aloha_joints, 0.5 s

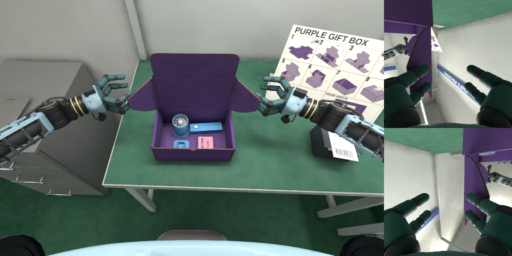R joints 33 64 -58 86 0 43 -30, 549 -215 201, 52 86 -4, -86 52 0, 63, tips 19 -40 124, 19 39 124, -19 40 124, -19 -40 124. L joints 32 61 -54 85 -6 43 -26, 554 203 203, 50 -86 -4, 86 50 0, 63, tips 19 40 124, 19 -39 124, -19 -40 124, -19 40 124. Torso joints 754. Base. Head 0 57. Camera 123 0 640, 54 0 -84, 0 -100 0
[0.557, 1.067, -0.943, 1.489, -0.101, 0.745, -0.458, 0.56, 0.019, 0.040, 0.124, 0.019, -0.039, 0.124, -0.019, -0.040, 0.124, -0.019, 0.040, 0.124, 0.579, 1.112, -1.006, 1.500, -0.006, 0.751, -0.524, 0.56, 0.019, -0.040, 0.124, 0.019, 0.039, 0.124, -0.019, 0.040, 0.124, -0.019, -0.040, 0.124, 0.754, 0.000, 0.000, 0.000, 0.002, 0.996]

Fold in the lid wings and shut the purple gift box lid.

[0.853, 0.799, -1.109, 1.157, -0.349, 1.217, -0.278, 0.58, 0.019, 0.040, 0.124, 0.019, -0.041, 0.124, -0.019, -0.040, 0.124, -0.019, 0.039, 0.124, 0.863, 0.849, -1.162, 1.187, -0.287, 1.204, -0.312, 0.58, 0.019, -0.040, 0.124, 0.019, 0.042, 0.124, -0.019, 0.041, 0.124, -0.019, -0.040, 0.124, 0.754, 0.000, 0.000, 0.000, 0.002, 0.996]
